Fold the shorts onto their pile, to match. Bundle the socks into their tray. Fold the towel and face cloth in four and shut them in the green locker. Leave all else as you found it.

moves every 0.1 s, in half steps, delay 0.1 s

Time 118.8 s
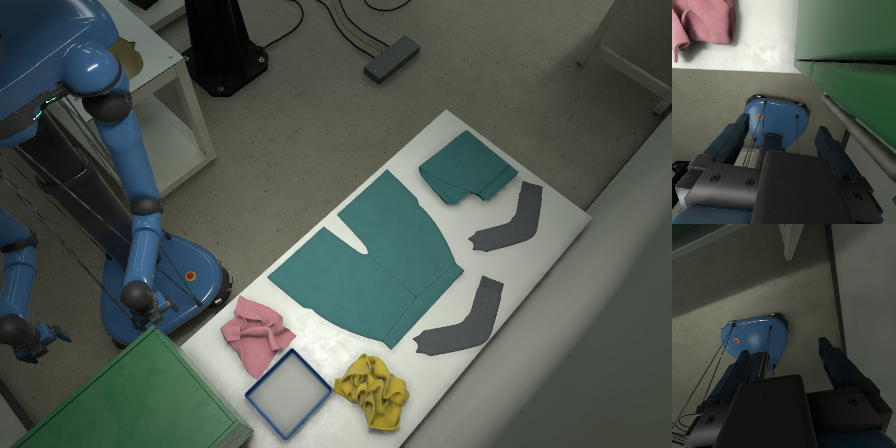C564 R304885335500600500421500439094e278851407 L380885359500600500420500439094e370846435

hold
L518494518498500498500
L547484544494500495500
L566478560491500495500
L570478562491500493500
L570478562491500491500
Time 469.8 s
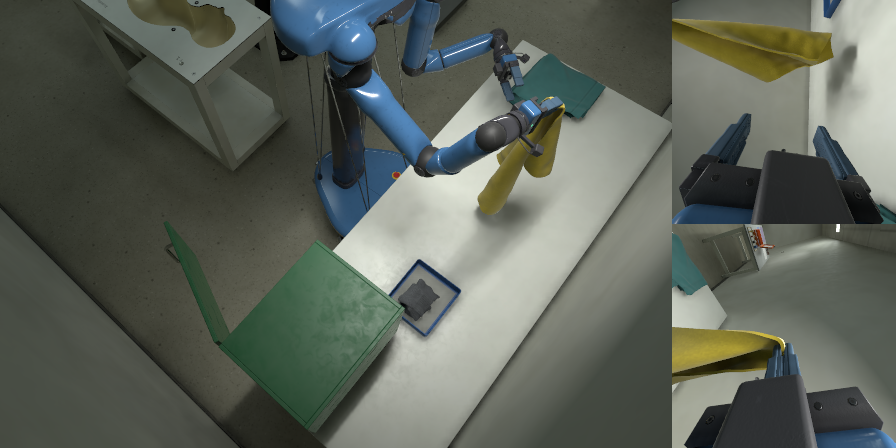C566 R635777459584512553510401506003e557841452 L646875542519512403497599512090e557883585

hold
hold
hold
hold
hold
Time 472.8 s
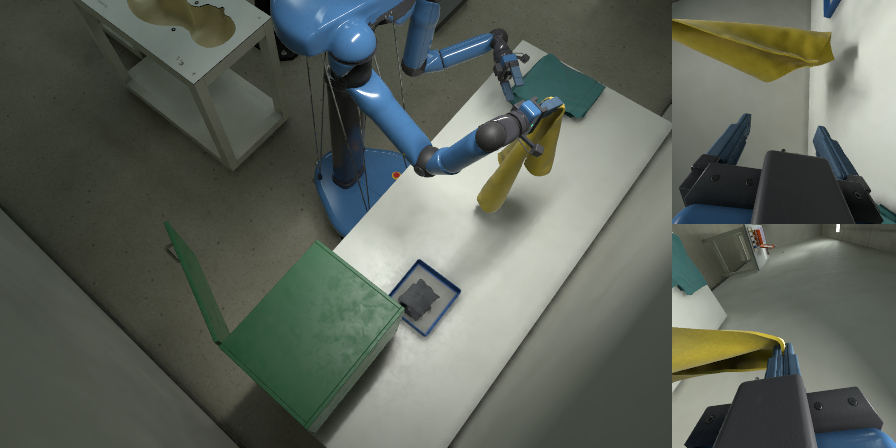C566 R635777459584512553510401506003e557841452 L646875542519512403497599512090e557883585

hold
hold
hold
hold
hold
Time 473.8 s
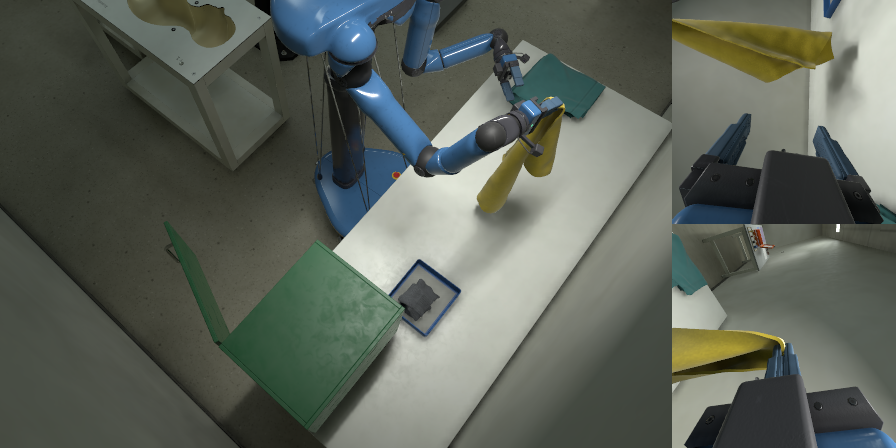C566 R635777459584512553510401506003e557841452 L646875542519512403497599512090e557883585

hold
hold
hold
hold
hold
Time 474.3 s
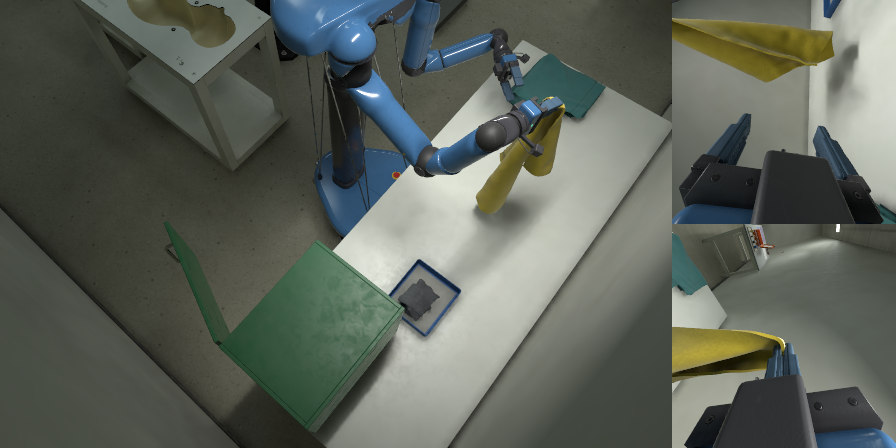C566 R635777459584512553510401506003e557841452 L646875542519512403497599512090e557883585

hold
hold
hold
hold
hold
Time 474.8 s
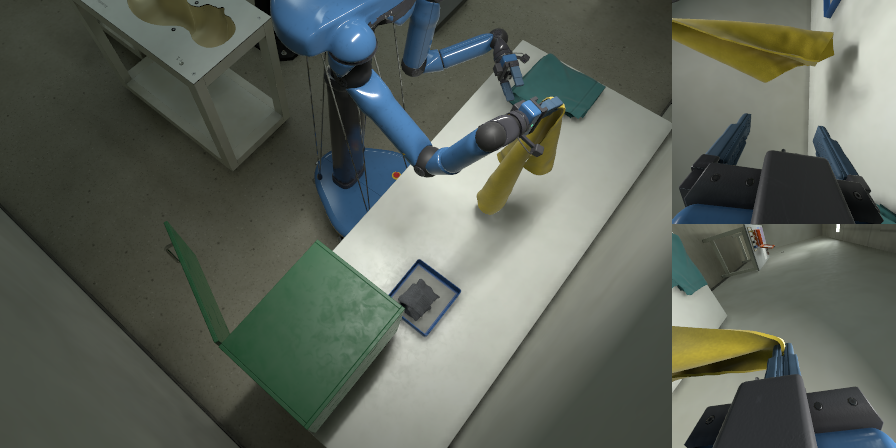C566 R635777459584512553510401506003e557841452 L646875542519512403497599512090e557883585

hold
hold
hold
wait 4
L508512491497496507500
L516524481495492515497
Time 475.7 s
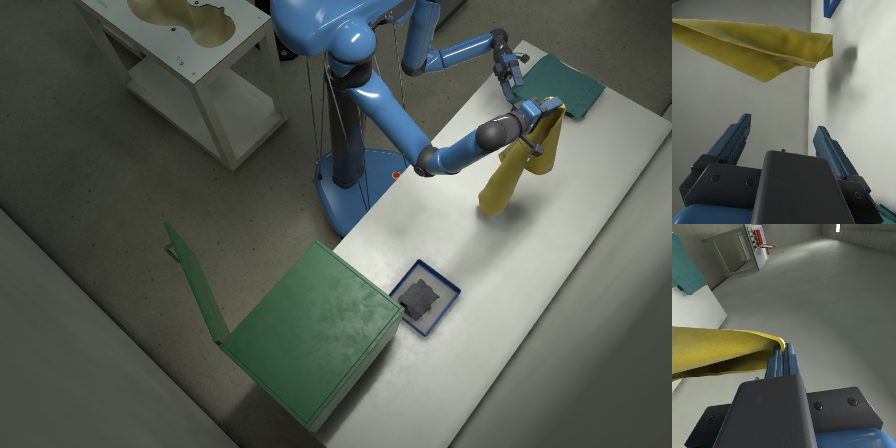C566 R635777459584512553510401506003e557841452 L647876541520512403495599511090e557883585

L517528477495492517500
L516530479495492517500
L516530479492490519500
L515530476492490521497
L513532476494490521500
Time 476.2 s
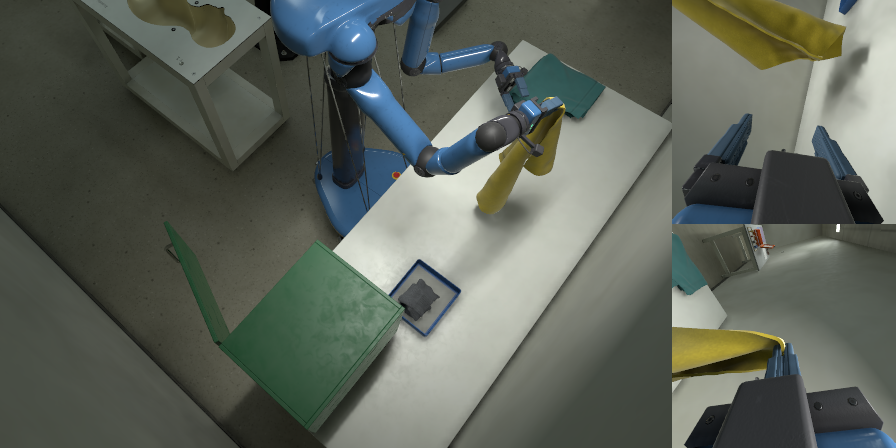C566 R635777459584512553510401506003e557841452 L651884535526509404476597503085e556883585

L511532476494488521500
L509530475491488523500
L507530475491488525496
L503528474491488527500
L499522475491488527500
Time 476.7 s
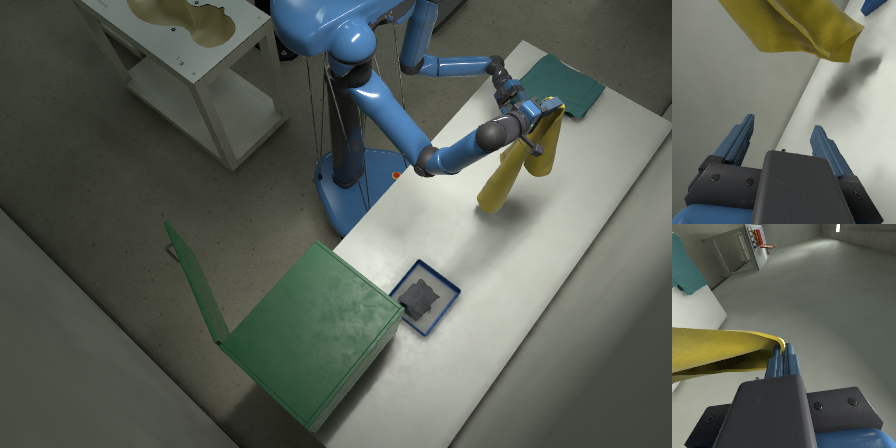C566 R635777459584512553510401506003e557841452 L654894527535509407452587490081e554882587

L494516478490486529500
L492512480490486529497
L485508481490486529500
L481504482490486529500
L477502481490486531500
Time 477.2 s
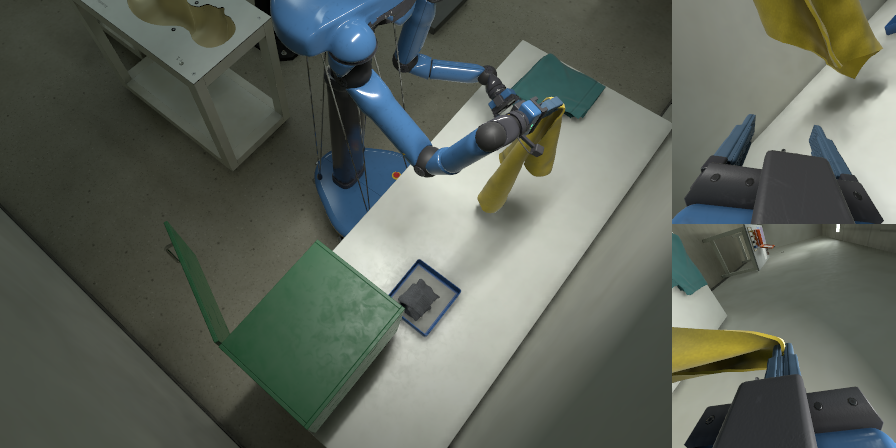C566 R635777459584512553510401506003e557841452 L651896521544511411434571476078e547881590

L475502481490486531496
L469502480490486529500
L465502481488486528500
L463502483488488528500
L462502484491488527496
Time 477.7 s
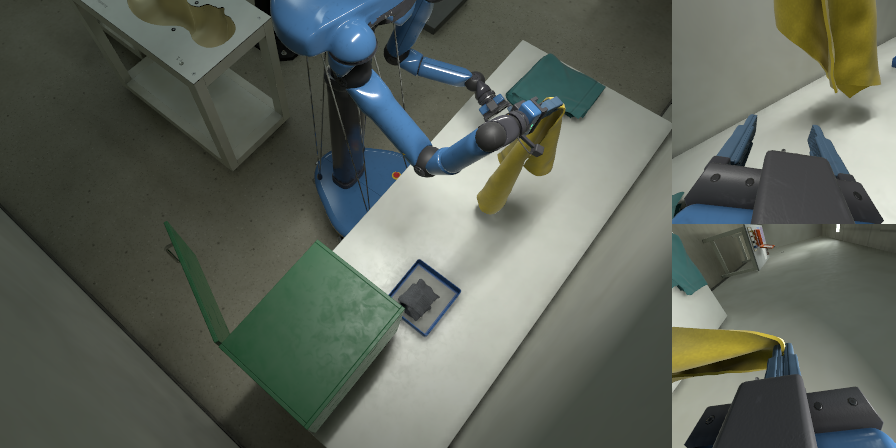C566 R635777459584512553510401506003e557841452 L642897516551516416421547461074e539879598

L458502484491488527500
L456502485491488527500
L458502488491488525500
L457502490491490523500
L461502490492492519500
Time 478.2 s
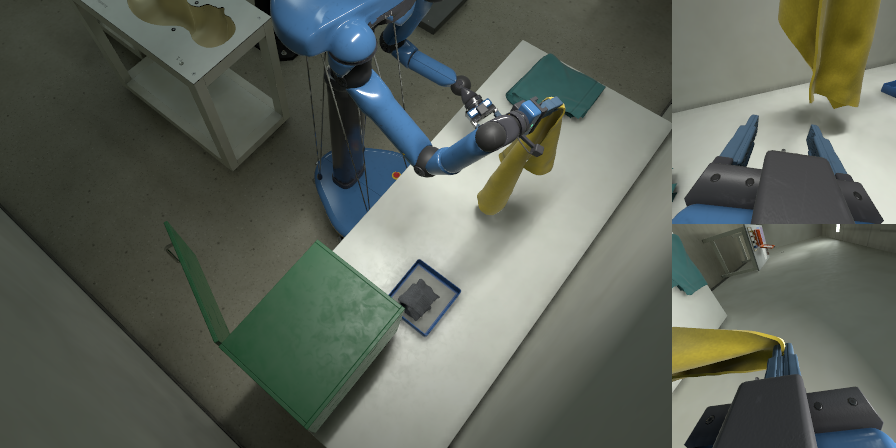C566 R635777459584512553510401506003e557841452 L630898512556523421418522448070e537875610

L465500491495492515497
L467502493495494515496
L469500494493494515500
L469500494495494513500
L467500493495494513500
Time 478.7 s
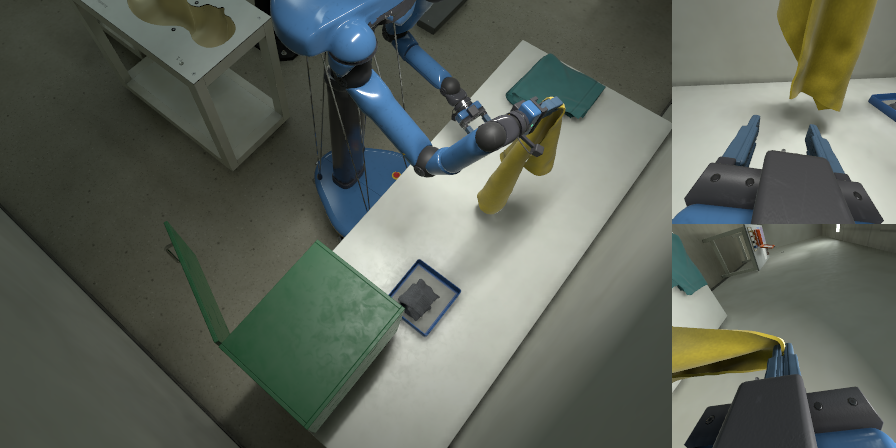C566 R635777459584512553510401506003e557841452 L621898510558526423419510443066e541873620

L464502495495494515500
L466500495495494513500
L480498498497494507500
hold
hold
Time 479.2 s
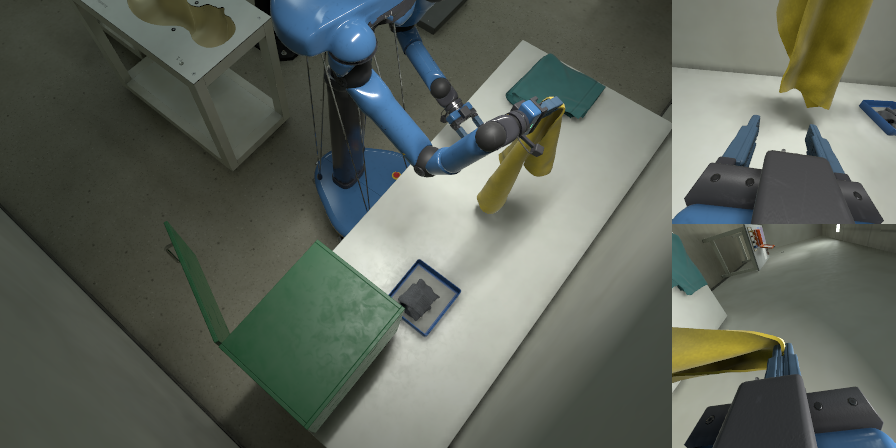C566 R635777459584512553510401506003e557841452 L615898509559529425421501439066e547872626

hold
L500500500
hold
hold
hold
L502502498500506502500
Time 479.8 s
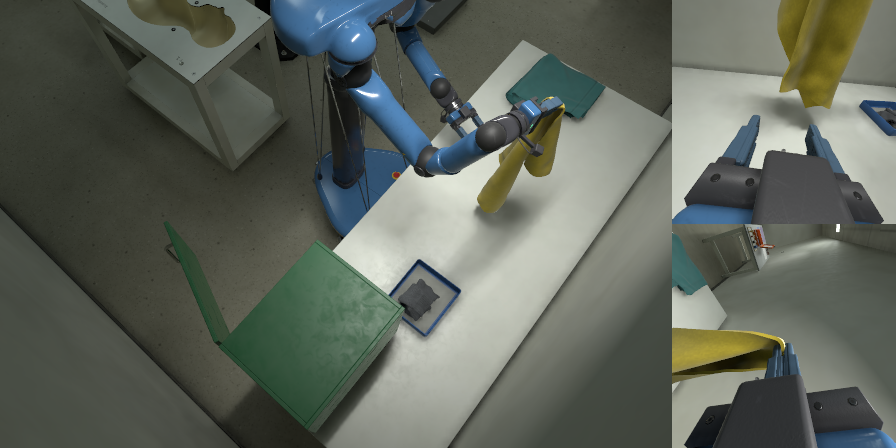C566 R635777459584512553510401506003e557841452 L615898509559529425421500439066e547872626

L509500498498508500500
L513496498496508497500
L513496498496510499500
L513498498496508499496
L513498496496508499500
